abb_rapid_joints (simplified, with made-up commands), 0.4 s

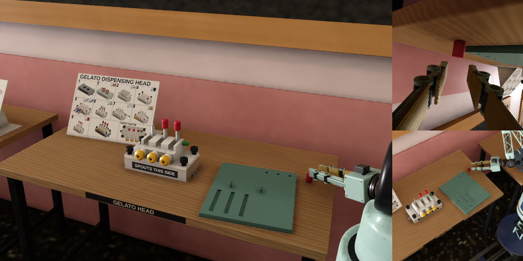R joints 100 71 142 124 93 -29, 211 -614 70, 74 -62 -26, 64 77 -1, 39. Torso joints 229. Base. Camera 206 712 765, 32 -86 -40, -93 -36 2
MoveAbsJ [99.7,70.9,142.2,123.5,92.9,-28.7], v10, fine, tool0;
g_MoveTo 38.9;
Set_torso [228.7];
Set_base [0.0,0.0,0.0];

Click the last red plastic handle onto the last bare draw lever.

MoveAbsJ [99.2,71.3,141.6,123.9,93.0,-28.4], v10, fine, tool0;
Set_base [0.0,-0.1,0.0];
